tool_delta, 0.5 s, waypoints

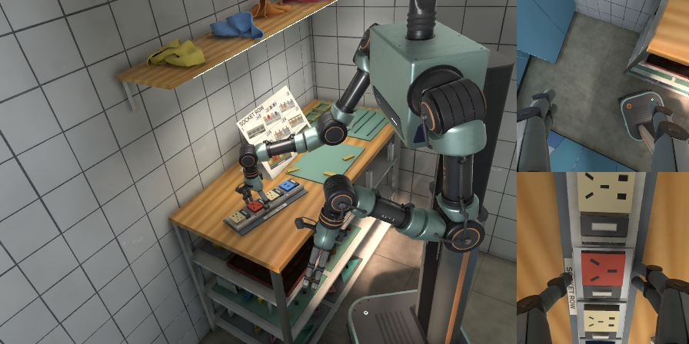R -151 972 1204, 0 100 1, -69 -1 72, 86, tips 0 -53 146, 12 51 147, -12 50 147. L 35 795 707, -29 96 -1, 30 11 95, 126, tips 0 75 145, 12 -74 147, -12 -74 147. Base. Camera 1011, -9 56 82, 99 15 0

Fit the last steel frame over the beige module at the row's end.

R500501493500500501503t500499500i500503500m500502500 L500501500 B500500500
